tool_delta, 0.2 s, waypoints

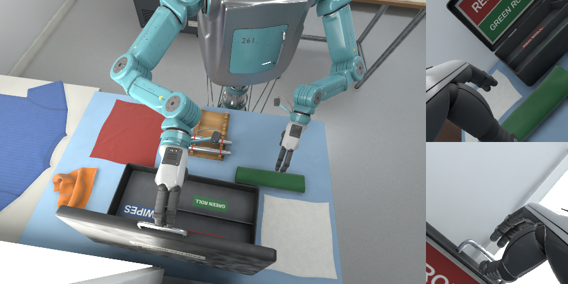R -71 467 77, -10 71 -70, -10 -71 -70, 35, tips 15 22 124, 21 72 125, 4 72 125. L 267 706 319, -6 98 -20, 28 21 94, 96, tips 15 12 123, 21 -105 125, 4 -106 125. Base. Camera 1683, 3 89 46, 100 -3 0

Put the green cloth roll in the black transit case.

R499489500500500500501t500500500i500499500m500500500 L500500500501501501500t500500500i500498500m500500500 B500500500
